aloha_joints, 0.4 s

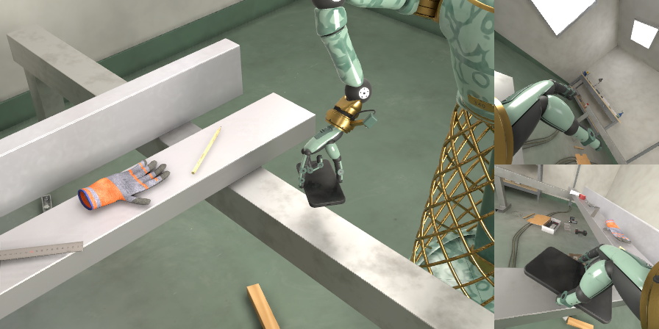R joints 111 23 10 127 4 59 13, 390 -181 96, 23 35 -91, 84 -54 0, 46, tips 13 1 105, 12 82 106, 5 38 53. L joints 108 77 7 124 -55 92 61, 383 339 248, 92 -35 16, -36 -93 5, 81, tips 13 10 103, 18 -89 104, 3 -89 105. Torso joints 519. Camera 1228 605 1016, -50 -62 -60, -75 66 -5
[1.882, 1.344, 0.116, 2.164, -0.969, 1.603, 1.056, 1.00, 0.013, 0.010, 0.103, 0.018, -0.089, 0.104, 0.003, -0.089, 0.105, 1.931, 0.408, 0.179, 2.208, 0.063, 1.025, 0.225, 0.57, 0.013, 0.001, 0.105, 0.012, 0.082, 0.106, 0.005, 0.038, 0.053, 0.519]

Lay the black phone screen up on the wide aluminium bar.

[1.881, 1.344, 0.117, 2.162, -0.968, 1.602, 1.058, 1.00, 0.013, 0.010, 0.103, 0.018, -0.089, 0.104, 0.003, -0.089, 0.105, 2.034, 0.583, 0.033, 2.273, 0.126, 1.062, 0.294, 0.39, 0.014, 0.024, 0.104, 0.013, 0.060, 0.107, 0.005, 0.038, 0.053, 0.519]
